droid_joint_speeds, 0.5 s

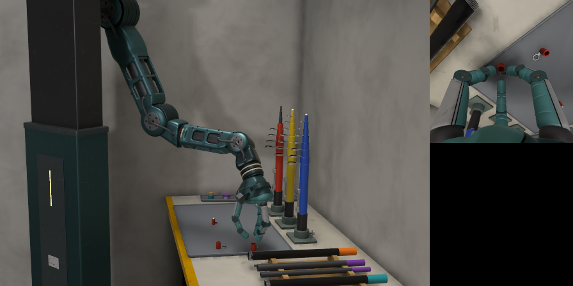R joints 78 19 67 -25 -54 -139, 136 -461 53, 0 0 -100, 35 94 0, 24, tips 0 -21 152, 18 10 152, -18 10 152. Torso joints 734. Base. Camera -1062 -1232 548, 79 59 -17, 61 -80 1

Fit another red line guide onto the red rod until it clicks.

[0.00, 0.06, -0.30, -0.10, 0.22, 0.16, 0.90, 0.000, 0.010, 0.001, -0.008, -0.004, 0.000, 0.007, -0.003, 0.001, 0.000, 0.000, 0.000, 0.000]
